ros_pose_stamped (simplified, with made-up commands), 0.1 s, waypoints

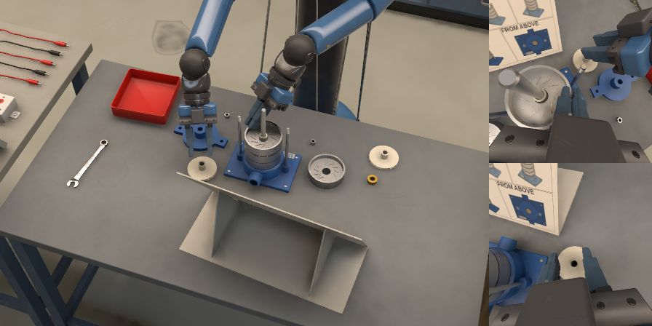R 560 -152 79, 59 25 -77, 39 -92 0, 38. L 474 -40 137, 52 -37 -77, -58 -82 1, 5. Base. Camera 1539 325 1426, -57 -21 -79, -32 95 -1
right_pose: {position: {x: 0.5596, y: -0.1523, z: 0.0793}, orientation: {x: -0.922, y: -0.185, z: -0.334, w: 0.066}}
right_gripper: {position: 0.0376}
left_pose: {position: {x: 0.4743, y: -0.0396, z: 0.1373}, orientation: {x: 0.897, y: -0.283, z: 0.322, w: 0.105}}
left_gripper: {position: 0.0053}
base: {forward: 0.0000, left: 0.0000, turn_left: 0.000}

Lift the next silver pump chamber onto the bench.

right_pose: {position: {x: 0.5463, y: -0.1497, z: 0.0822}, orientation: {x: -0.922, y: -0.185, z: -0.333, w: 0.066}}
left_pose: {position: {x: 0.4748, y: -0.0397, z: 0.1809}, orientation: {x: 0.897, y: -0.284, z: 0.324, w: 0.102}}
left_gripper: {position: 0.0002}
base: {forward: -0.0002, left: 0.0001, turn_left: 0.000}
